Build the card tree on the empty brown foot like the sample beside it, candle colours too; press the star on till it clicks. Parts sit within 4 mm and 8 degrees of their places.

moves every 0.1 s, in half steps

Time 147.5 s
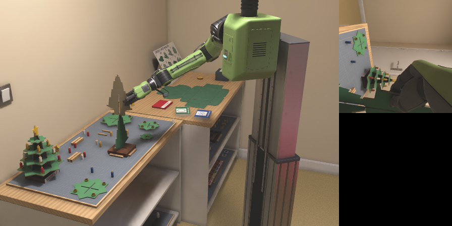C523 R448669678418554519469486406000t514542624i524553625m506555625r490543556e554617723

R500504500
R500514500e500514500
R500528500e500530500
R500544500e503546497
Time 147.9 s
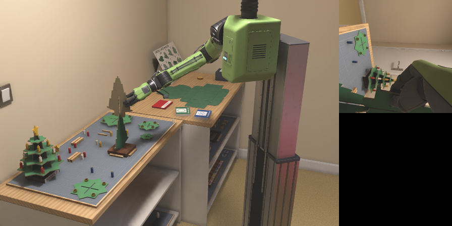C523 R448672678418554519469486406000t514542624i524553625m506555625r490543556e554620723

R499556498e507558494
R499558498e506562492
R498552499e503554495
R498548499e500548500
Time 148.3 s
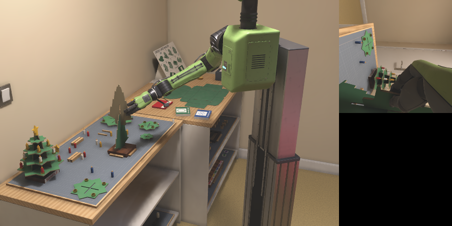C523 R448683678418554519469486406000t514542624i524553625m506555625r490543556e555631722

R498542499e497542503
R498532499e492528507
hold
Rt509543472
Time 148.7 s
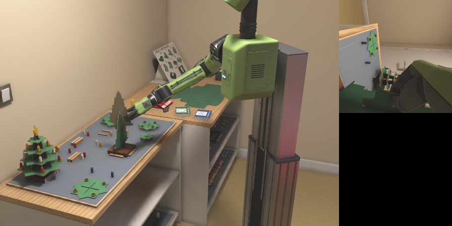C523 R448690678418554519469486406000t514542624i524553625m506555625r490543556e554638723

hold
hold
hold
R500502500
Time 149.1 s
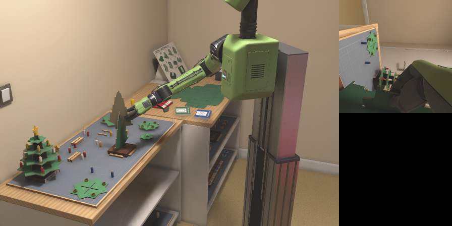C523 R448689678418554519469486406000t515542624i524553625m506555625r490543556e554637723

R500510500e502510499
R501518498e500520500
R499522498e500524500
R499514498
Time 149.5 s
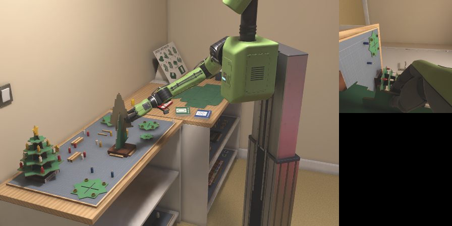C523 R448692678418554519469486406000t515542624i524553625m506555625r490543556e554641723

hold
hold
hold
hold
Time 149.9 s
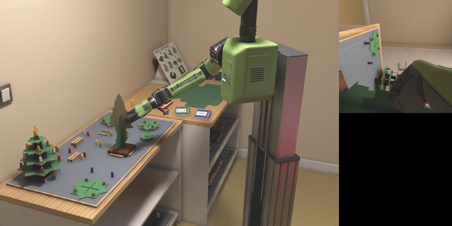C523 R448693678418554519469486406000t515542624i524553625m506555625r490543556e554641723

hold
R500506500e500506500
R500516500e500516500
R500522500e500522500
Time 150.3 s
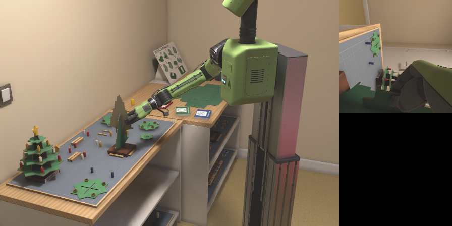C523 R448695678418554519469486406000t515542624i524553625m506555625r490543556e554643723

R500516500e500518500
hold
hold
hold
R499506498e500506500
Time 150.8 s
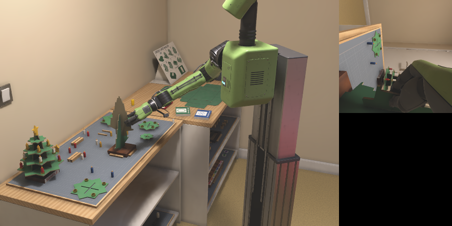C523 R448696678418554519469486406000t515542624i524553625m506555625r490543556e554645723

R500520500i493472483m498477485e500520500
R500536500e502536499
R500550500e505552494
R499556498e507560494
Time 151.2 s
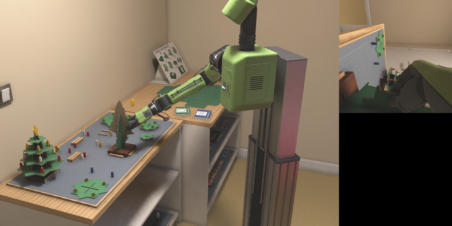C523 R448703678418554519469486406000t515542624i524553625m507555625r490543556e554651723

R498554499m497478485e505558494
R498546499e500548500
R498536499e493534506
R498520499e493518506
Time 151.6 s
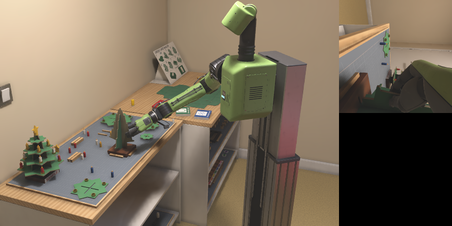C523 R448713678418554519469486406000t515542624i524553625m507555625r490543556e554661723

Re499504502
R502498499
hold
hold
